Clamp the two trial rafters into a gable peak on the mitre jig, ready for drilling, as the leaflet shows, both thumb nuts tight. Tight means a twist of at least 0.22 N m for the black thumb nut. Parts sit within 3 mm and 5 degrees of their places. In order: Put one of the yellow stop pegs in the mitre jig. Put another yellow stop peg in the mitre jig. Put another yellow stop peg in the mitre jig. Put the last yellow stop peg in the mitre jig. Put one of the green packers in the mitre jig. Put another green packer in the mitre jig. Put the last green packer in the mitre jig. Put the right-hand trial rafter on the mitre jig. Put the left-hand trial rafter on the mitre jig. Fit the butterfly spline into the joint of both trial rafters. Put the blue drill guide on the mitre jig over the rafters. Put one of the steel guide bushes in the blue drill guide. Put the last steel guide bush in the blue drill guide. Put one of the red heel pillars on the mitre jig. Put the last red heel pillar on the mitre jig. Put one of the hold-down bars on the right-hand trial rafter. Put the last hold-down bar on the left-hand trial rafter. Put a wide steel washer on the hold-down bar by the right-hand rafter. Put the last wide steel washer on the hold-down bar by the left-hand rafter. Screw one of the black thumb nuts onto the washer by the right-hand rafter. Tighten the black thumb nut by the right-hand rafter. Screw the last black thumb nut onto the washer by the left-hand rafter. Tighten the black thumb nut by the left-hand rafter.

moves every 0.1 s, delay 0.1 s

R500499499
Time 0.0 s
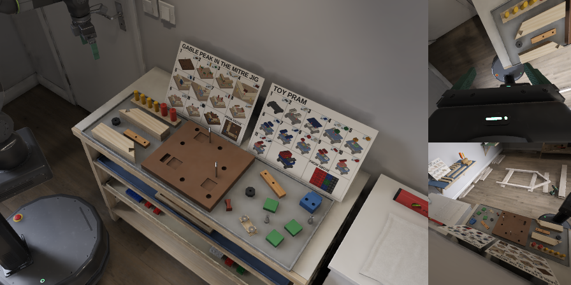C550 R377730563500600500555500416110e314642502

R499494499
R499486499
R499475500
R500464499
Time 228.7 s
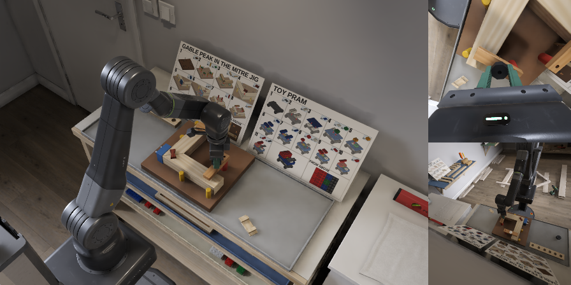C550 R498780461500600501522499598034e444654425

R499499499500553501500
R499499499500552501500
R499499499500552501500
R500499499500552501500
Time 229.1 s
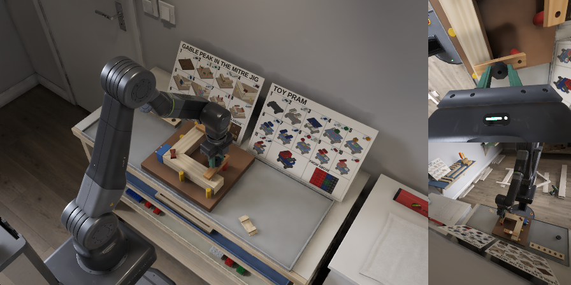C550 R498780461500600500585499553034e444654425

R500499499500552501500
R500499499500553501500
R500499499501553501500
R500498499501552500500
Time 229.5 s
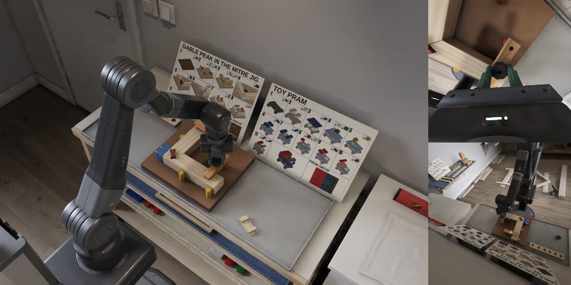C550 R498780461500600500597500477034e444654425

R500498499501552500500
R500498499501552500500
R500498499501552500500
R500498499501552500500
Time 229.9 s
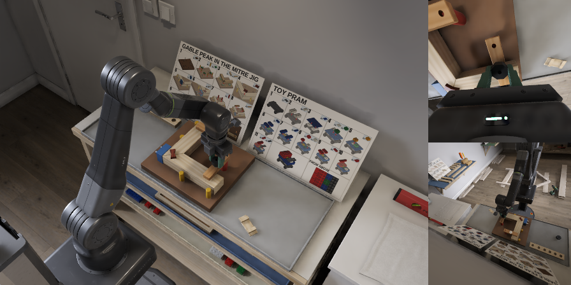C550 R498780461500600500553500415034e444655425

R500498499501552500500
R500498499501553500500
R500498499501553500500
R500498499501552500500
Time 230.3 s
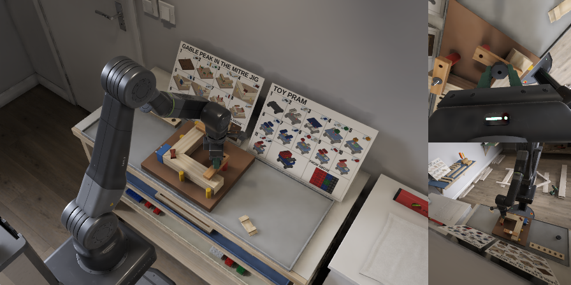C550 R498780461500600500477500403034e444655425

R500498498501552500500
R500498498501552500500
R500498498501552500500
R500498498500552500500
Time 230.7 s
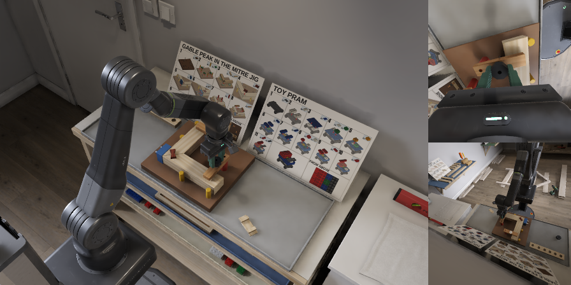C550 R498780461500600500415500447034e444655425

R500498498500552500500
R500498498500552499500
R500498498500552500500
R500498498500541500500
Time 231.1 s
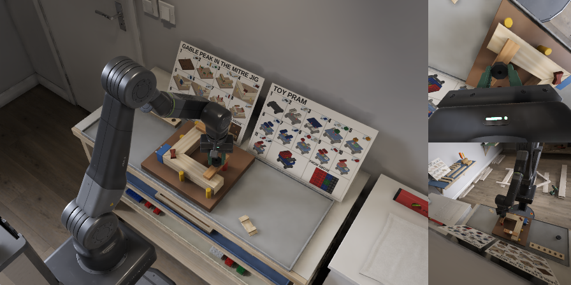C550 R498780461500600500403500523034e444655425

R500498498500520499500
hold
hold
R500498498500499500512
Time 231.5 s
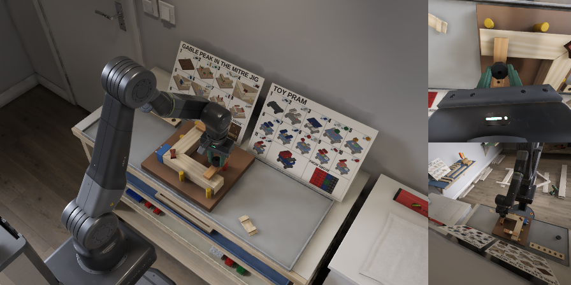C550 R498780461500600500413499549034e444655425

hold
hold
hold
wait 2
R499499500500496500500
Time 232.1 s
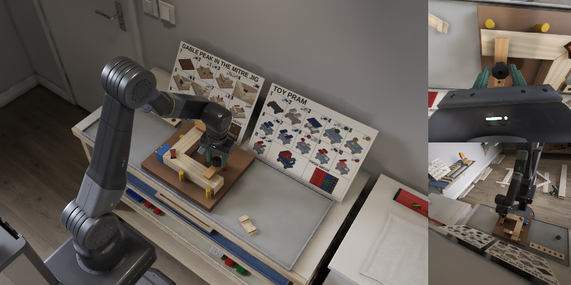C550 R499779460500600500412499548046e444654425

R499499500500478499500
R499500500500459499500
R499500499500450500500
R499499499500448500500
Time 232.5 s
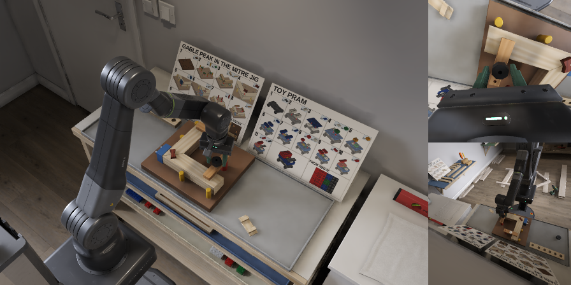C550 R498779460500600500400500509046e444654425

R499499499500448500500
R499499500500448500500
R499499500500448500500
R499499499500448500500
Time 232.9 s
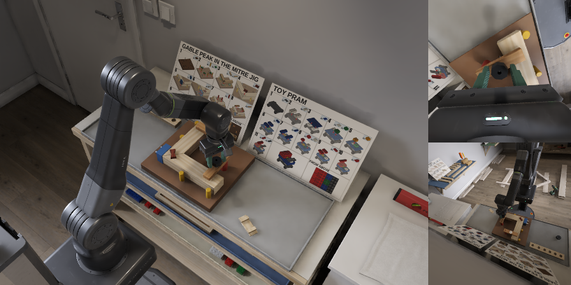C550 R498779460500600500423500436046e444654425

R499499499500448500500
R500500499500448500500
R499500499500448500500
R499499499500448500500
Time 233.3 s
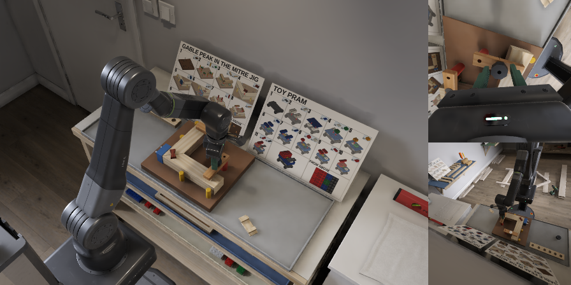C550 R499779460500600500491500400046e444655425

R499499500500448499500
R499499500500448499500
R499499499500448500500
R500499499500448500500
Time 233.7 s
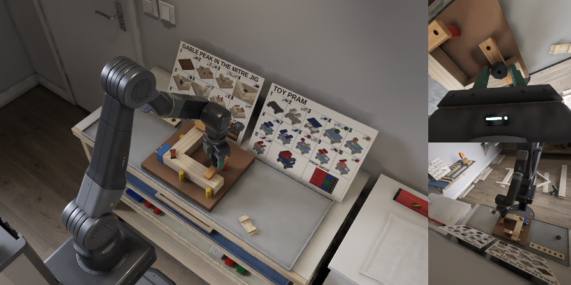C550 R498779460500600500564500423046e444654425

R500499499500448500500
R499499499500448500500
R499499499500448500500
R499499500500448500500
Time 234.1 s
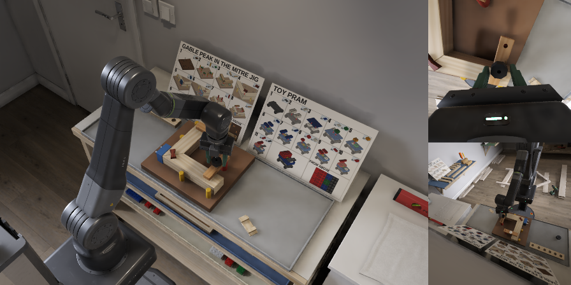C550 R498779460500600500600500491046e444654425

R499500500500448499500
R499500499500448499500
R499499499500448500500
R499499499500448500500
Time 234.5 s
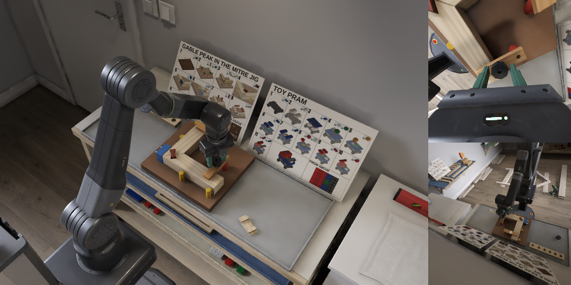C550 R498779460500600500570500571046e444654425

R499499499500448500500
R499499499500448500500
R500499500500448500500
R499499500500451500500
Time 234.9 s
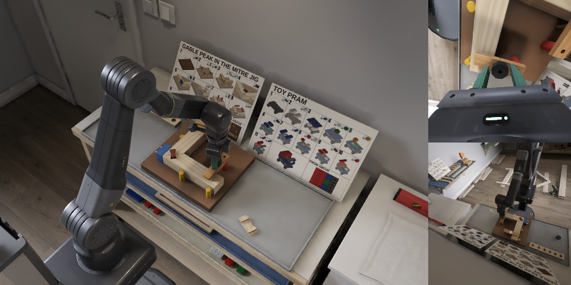C550 R498779460500600500509500600046e444655425

R499499499501470500500
R499499499501489500500
hold
R499500500500500499480
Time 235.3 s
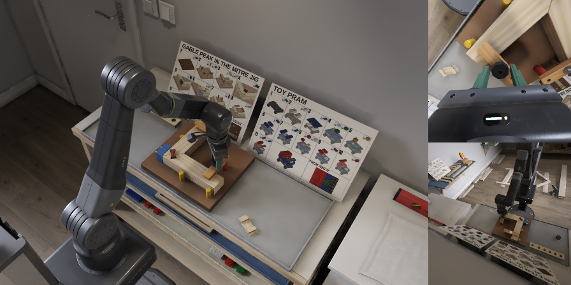C550 R498779460500600501472499596046e444654425

R499500499
hold
hold
R500499499500504500500
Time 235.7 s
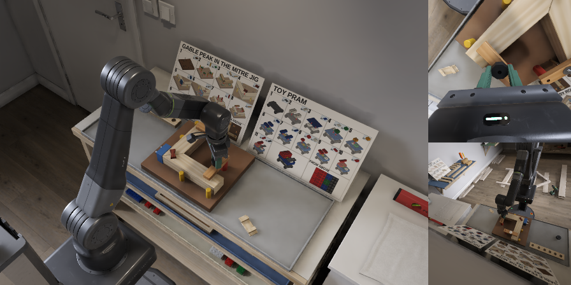C550 R498779461500600500472500596034e444654425

R500499499500522500500
R500499499500542500500
R500499499500551501500
R500499499500552501500
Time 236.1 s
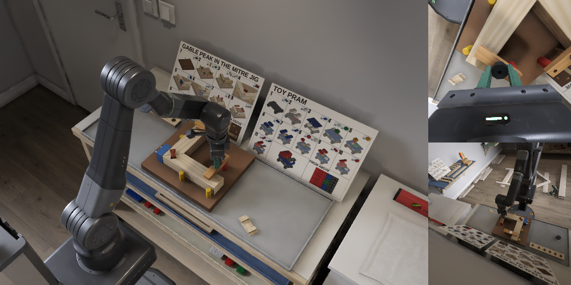C550 R498779461500600500513500599034e444654425

R500499499500552500500
R500499499500552500500
R500499499501552500500
R500499498501552500500
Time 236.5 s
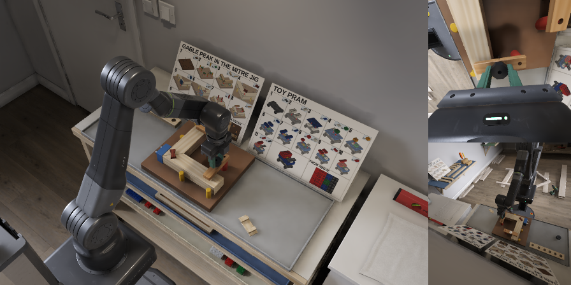C550 R498780461500600500579500561034e444654425

R500499498501552500500
R500499498501552500500
R500499498501552500500
R500499498501552500500
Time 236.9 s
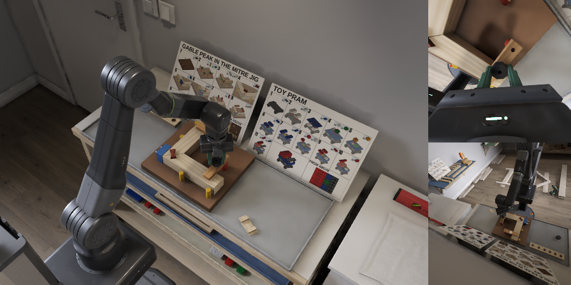C550 R498780461500600500599500487034e444655425

R500499498501552500500
R500498499501552500500
R500498499501552500500
R500498498501552500500
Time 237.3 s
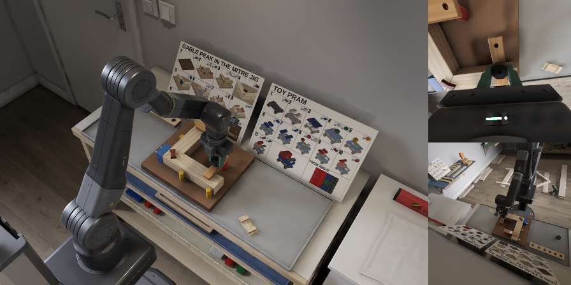C550 R498780461500600500561500421034e444655425

R500498498501552500500
R500498498501552500500
R500498499500552500500
R500498499500552500500
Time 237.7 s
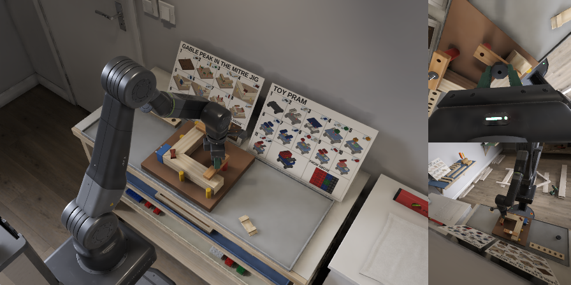C550 R498780461500600500487500401034e444655425

R500498499500552500500
R500498499500552500500
R500498499500552500500
R500498499500552500500
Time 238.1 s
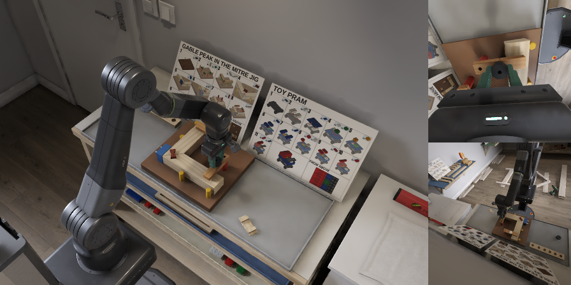C550 R498780461500600500421500439034e444655425

R500498499500552500500
R500498499500552500500
R500498499500552500500
R500498499500549500500
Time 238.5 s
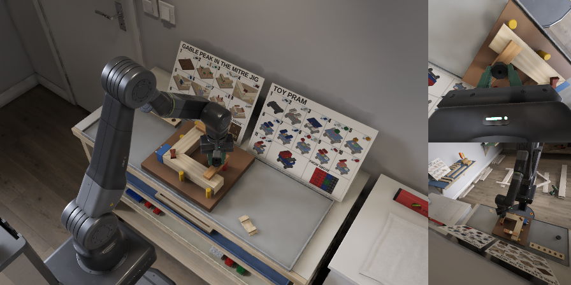C550 R498780461500600500401500512034e444655425

R500498499500531500500
hold
hold
hold
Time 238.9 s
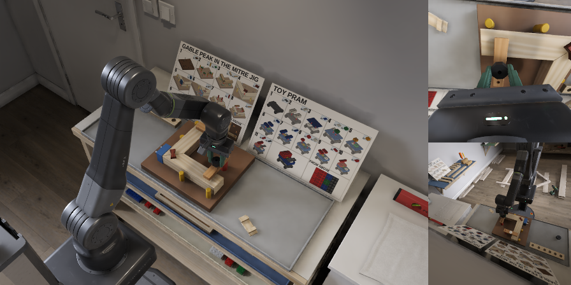C550 R498780461500600500412500548034e444655425

R500498499500500500512
hold
hold
hold
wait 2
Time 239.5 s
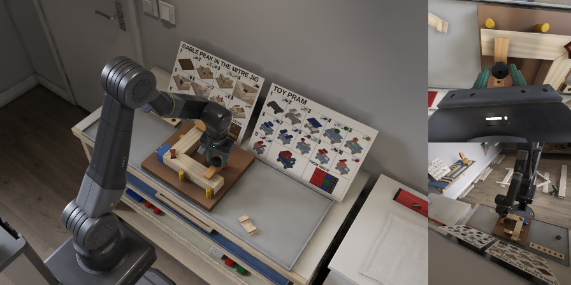C550 R499779460500600500412500548046e444654425

R499499499500488500500
R499499499500467500500
R499499499500453500500
R499500499500448499500
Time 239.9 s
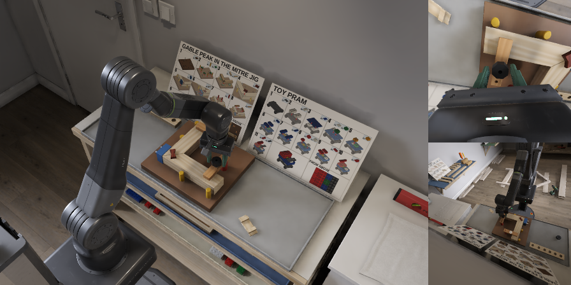C550 R499779460500600500402500518046e444654425

R499500499500448499500
R499499500500448500500
R499499500500448500500
R499499499500448500500
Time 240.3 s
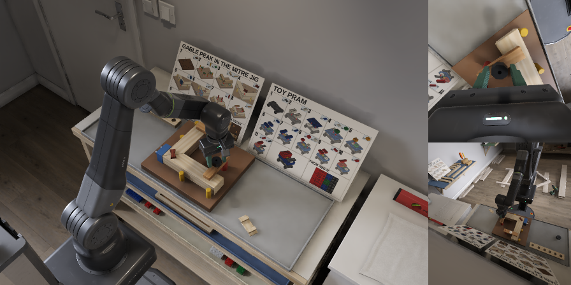C550 R498779460500600500418500443046e444654425

R499499499500448500500
R500499499500448500500
R499499499500448500500
R499499499500448500500
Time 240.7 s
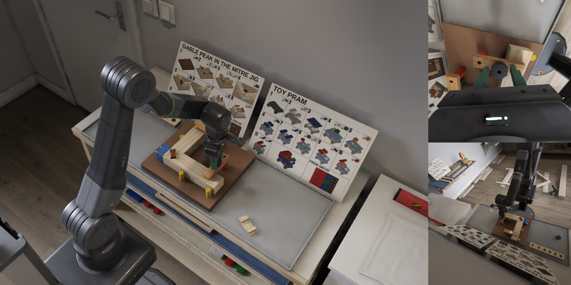C550 R499779460500600500482500402046e444654425

R499499500500448500500
R499500500500448500500
R499500499500448500500
R499499499500448499500
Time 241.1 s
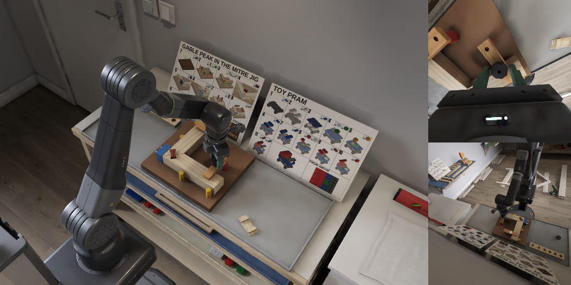C550 R498779460500600500557500418046e444654425

R500499499500448499500
R499499499500448500500
R499499500500448500500
R499499500500448500500
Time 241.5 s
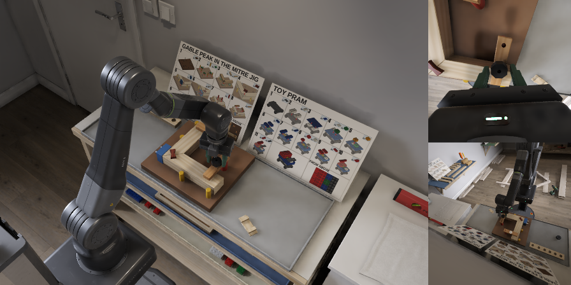C550 R498779460500600500598500482046e444654425

R499499499500448499500
R500500499500448499500
R499499499500448500500
R499499499500448500500
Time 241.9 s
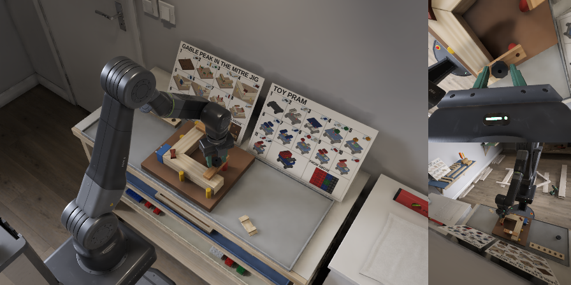C550 R498779460500600500582500557046e444654425

R499499499500448500500
R499499499500448499500
R500499500500448499500
R499499500500448500500
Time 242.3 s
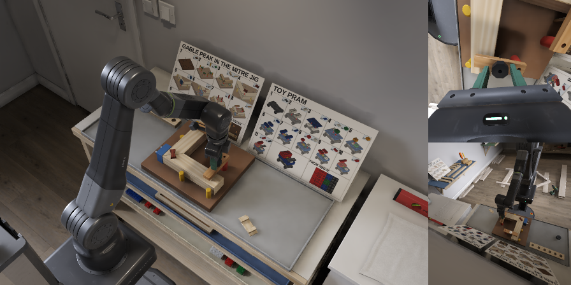C550 R498779460500600500518500598046e444654425

R499500499500459500500
R499500499500480500500
hold
hold
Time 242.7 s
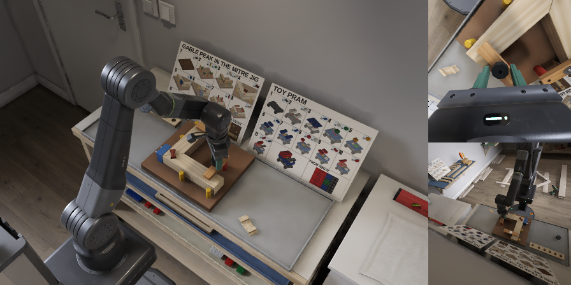C550 R498779460500600500471500596046e444654425

R500499499500501500480
hold
hold
hold
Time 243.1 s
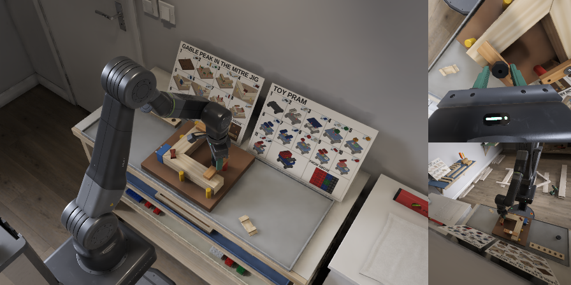C550 R499779460500600500472500596045e444655425

hold
hold
R499499499500511500500
R499499499500532500500
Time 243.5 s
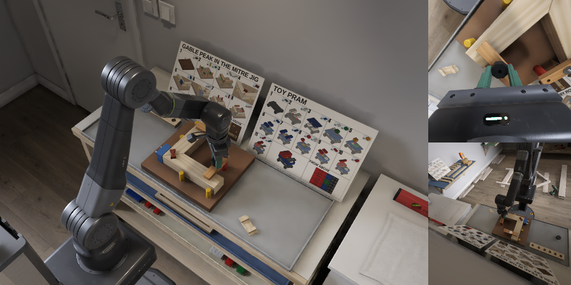C550 R498779461500600500478500597034e444655425

R499499499500547500500
R499499499500552500500
R499499499500552500500
R499499499500552500500
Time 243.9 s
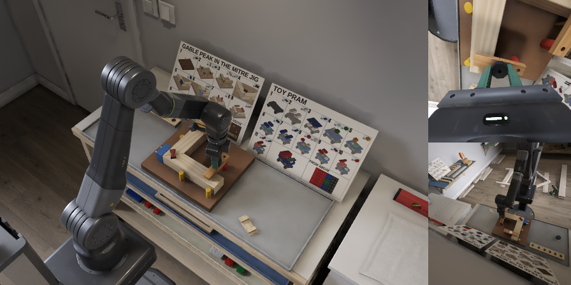C550 R498779460500600500549500587034e444654425

R499499499500552500500
R499499499500552500500
R499499499500552500500
R499499499500552500500
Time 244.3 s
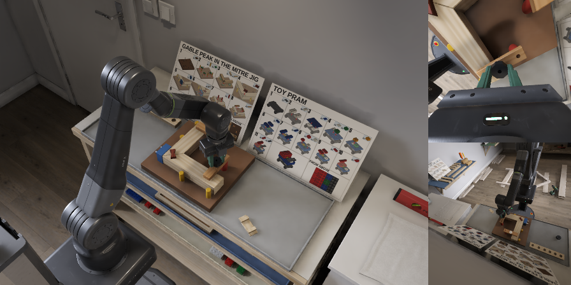C550 R498780460500600500596500527034e444654425

R500499499500552500500
R500499499500553500500
R500499499500553500500
R500499499501552500500
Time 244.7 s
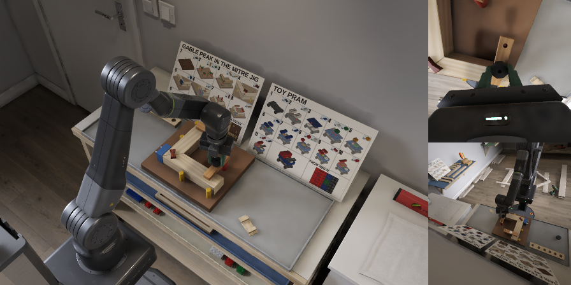C550 R498780460500600500587500450034e444654425

R500499499501552500500
R500499499500552500500
R500499499501552500500
R500498499501552500500
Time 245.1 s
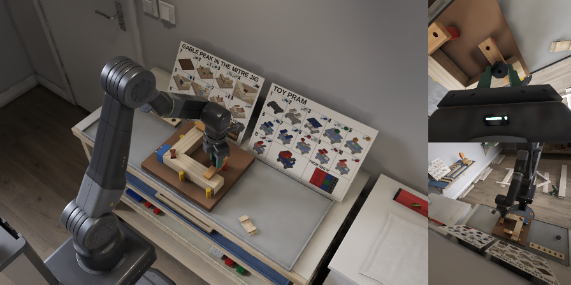C550 R498780461500600500527500404034e444654425

R500498499501552500500
R500498499501552500500
R500498499501552500500
R500498498501553500500
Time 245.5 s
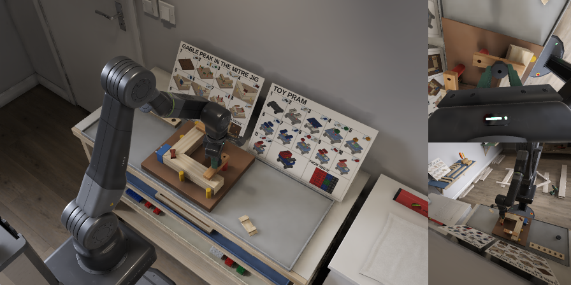C550 R498780461500600500451500413034e444655425

R500498498501553500500
R500498498500552500500
R500498498500552500500
R500498498501552500500
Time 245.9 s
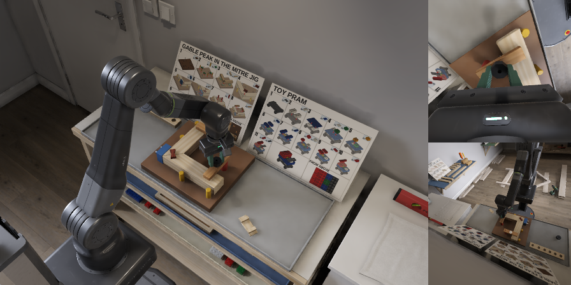C550 R498780461500600500404500474034e444655425

R500498498500552500500
R500498498500552500500
R500498498500541500500
R500498498500520500500
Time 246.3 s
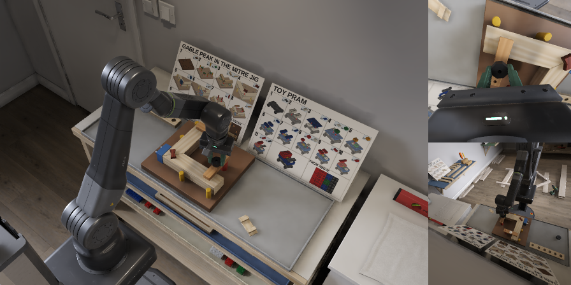C550 R498780461500600500410500544034e444655425

hold
hold
R499498498500500500512
hold
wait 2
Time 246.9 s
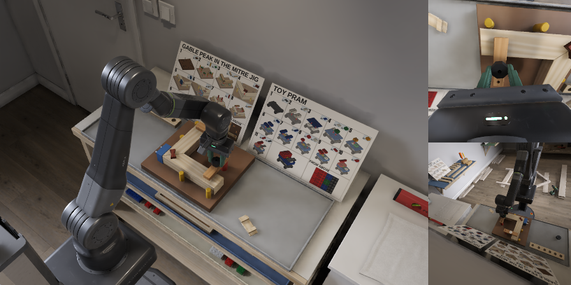C550 R498780461500600500412500548040e444654425

R500499499500496500500
R500500500500478500500
R499500500500458500500
R499499499500449500500
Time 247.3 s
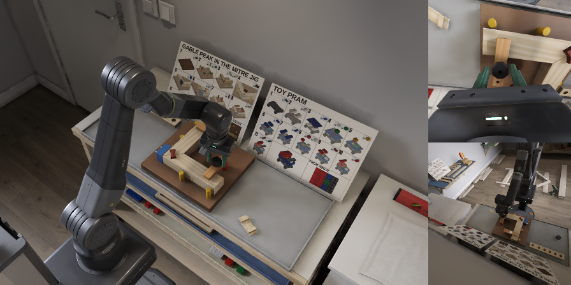C550 R499779460500600500404500527046e444655425

R499499499500448500500
R499499500501448500500
R499499500501448500500
R500499499500448499500
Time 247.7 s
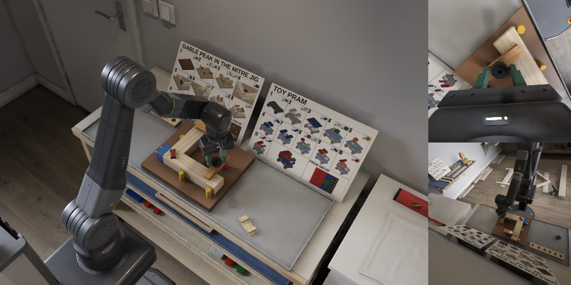C550 R498779461500600500413500451046e444654425

R500499499500448499500
R499499499500448500500
R499499499500448500500
R499500499500448500500
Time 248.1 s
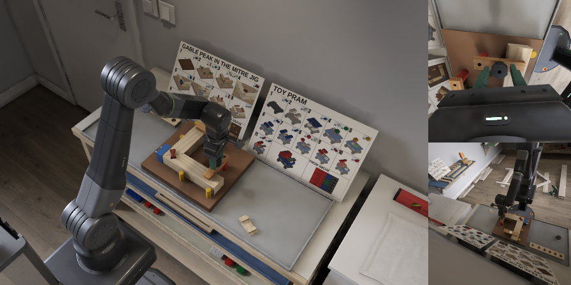C550 R498779460500600500473500404046e444654425

R499500500500448500500
R499499500500448500500
R499499499500448499500
R499499499500448499500
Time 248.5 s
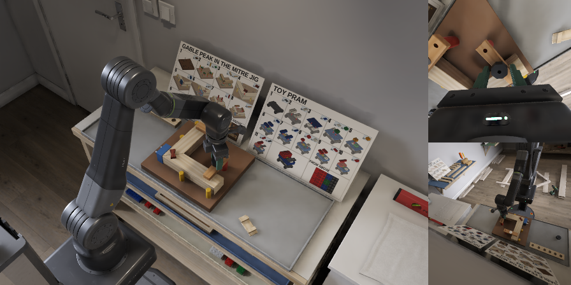C550 R498779460500600500557500418046e444654425

R499499499500448500500
R500499500500448500500
R500499499500448500500
R499499499500448499500
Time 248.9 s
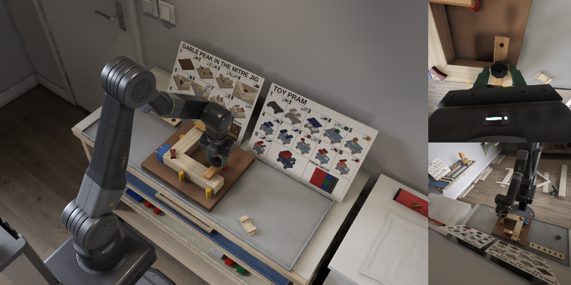C550 R499779460500600501596500473046e444654425

R499500499500448499500
R499499500500448500500
R499499500500448500500
R499499499500448499500
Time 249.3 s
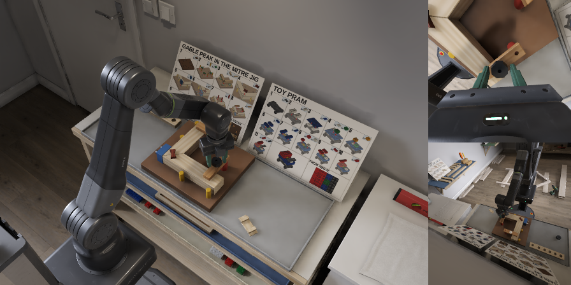C550 R498779461500600500587500549046e444654425

R499499499500448499500
R499499499500448500500
R500500499500448500500
R500500499500448500500
